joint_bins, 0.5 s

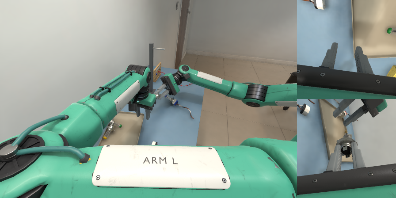R joints 55 -6 -50 58 106 -68 46, 602 251 935, -33 91 -25, 37 36 85, 20. L joints 97 70 -102 114 90 -78 -3, 521 365 915, 6 -8 -100, 73 69 -1, 36. Torso joints 594. Camera 102 514 1353, 73 -30 -62, -39 -92 -1

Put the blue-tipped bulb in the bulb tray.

129 129 125 128 131 130 128 1 133 98 150 101 158 127 62 84 128
